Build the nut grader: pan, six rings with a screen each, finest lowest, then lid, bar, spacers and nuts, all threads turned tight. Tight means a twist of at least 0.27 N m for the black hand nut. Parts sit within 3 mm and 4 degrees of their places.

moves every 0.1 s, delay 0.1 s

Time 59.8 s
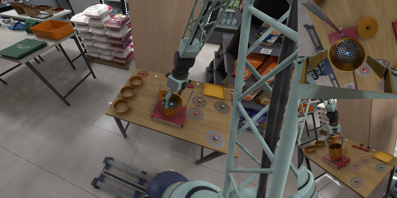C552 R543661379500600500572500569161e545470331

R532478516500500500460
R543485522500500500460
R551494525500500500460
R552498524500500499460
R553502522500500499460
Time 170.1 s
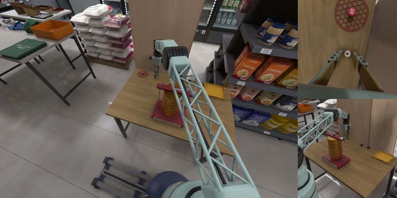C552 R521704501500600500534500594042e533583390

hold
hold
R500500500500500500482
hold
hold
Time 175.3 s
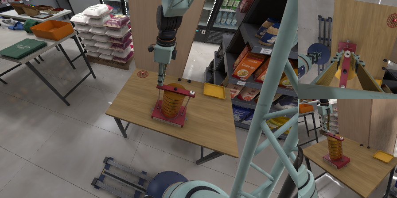C552 R518620387500600500534500594027e535453304

R500505500
R500505500
R500505500
R500505500
R500505500
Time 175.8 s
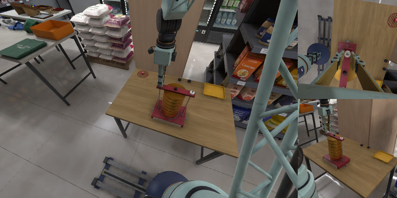C552 R518623387500600500534500594027e535454306

R500505500
R500504500
hold
hold
hold
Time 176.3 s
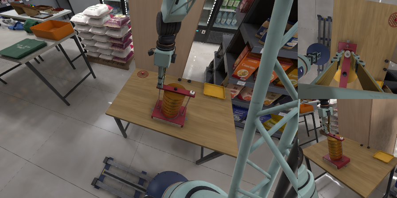C552 R518625387500600500534500594027e535455307

R500500501500500500511
hold
hold
hold
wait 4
R500495500
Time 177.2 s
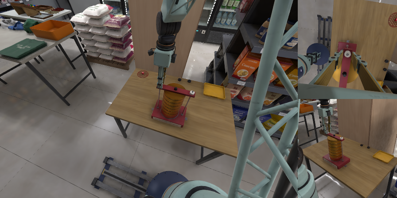C552 R518625387500600500534500594038e535455307

R500488500500500500516
R502475502500499500500
R505468508500498500500
R514471522500498500500
R524482538500497500500
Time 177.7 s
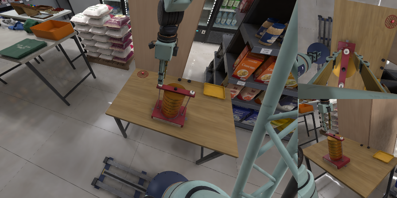C552 R521613391500600501532499595054e537452303

R530499547499497500500
R531511548499496500500
R529522546500495499500
R529528544501495499500
R527533542502495499500
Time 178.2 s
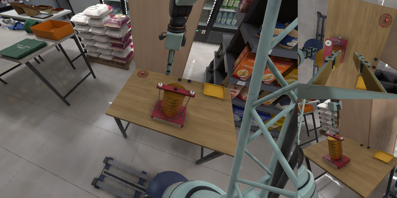C552 R536618414499600498525502597054e544463321

R525537540502494499500
R524540538503493499500
R524542537503493499500
R525542536502493499500
R524542536502493500500
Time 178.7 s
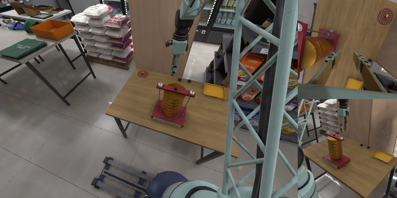C552 R547636431500600498515502599054e548476338

R524541536503492500500
R525541536503492499500
R525540537503493499500
R525540538502493499500
R526540538502493499500
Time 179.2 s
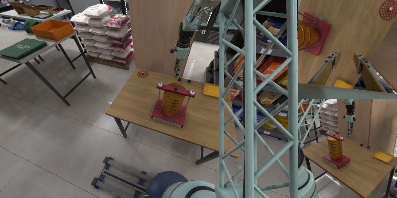C552 R560656449499600498502502600054e555496357

R525540538503494499500
R526540537503495500500
R526540537503495500500
R526541537502495499500
R525540537503496499500
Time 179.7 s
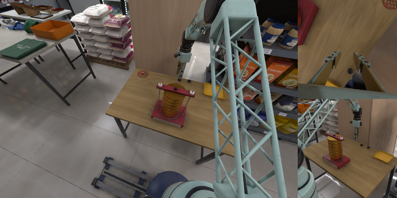C552 R574677470499600497491503600054e565527375

R523538534503496499500
R521537530503497500500
R517531524503497499500
R513526518503498499500
R507518512
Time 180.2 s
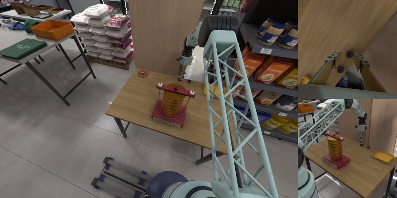C552 R583693483500600498486502599054e570548382

R504513507
hold
R500502500
hold
R500501500500499500500
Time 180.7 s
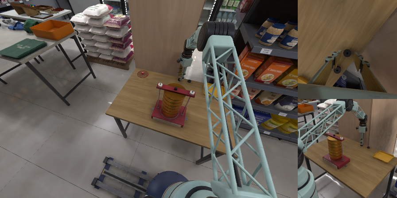C552 R585697486500600500485500599054e571554384

hold
R500500500500500500500
R500501500
R499504500
R499509499
